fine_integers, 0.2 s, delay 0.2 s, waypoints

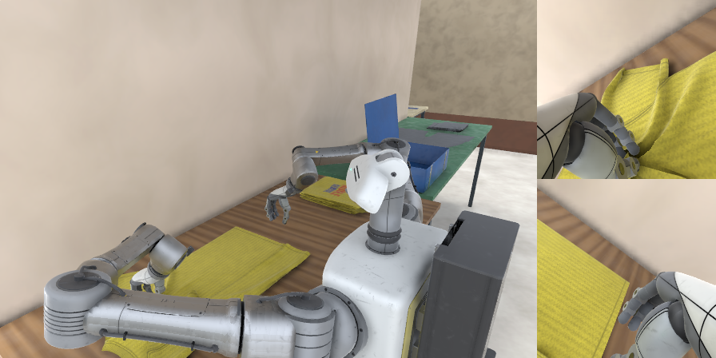R 559 -290 123, 0 0 -100, 100 0 0, 38, tips 14 24 134, 25 77 135, 6 78 135, -11 78 131. L 654 204 23, 0 0 -100, -97 -25 0, 2, tips 17 -43 133, 26 -61 135, 5 -62 135, -11 -68 133. Base. Camera -167 623 741, 60 -71 -36, -77 -64 -2
55928,-29033,12343,22216,22189,-32,3783,1413,2361,13418,2475,7742,13508,633,7786,13504,-1120,7788,13107,65406,20355,2294,-24882,19176,44,226,1744,-4299,13254,2572,-6122,13539,534,-6168,13537,-1135,-6799,13286,0,0,0

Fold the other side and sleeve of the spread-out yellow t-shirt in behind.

55928,-29089,12325,22208,22182,-48,3802,1428,2317,13384,2475,7765,13503,630,7845,13493,-1116,7793,13103,66034,20641,2543,-24891,19165,35,3875,1452,-2376,13381,2472,-7722,13539,666,-7839,13541,-1134,-7804,13177,11,8,2
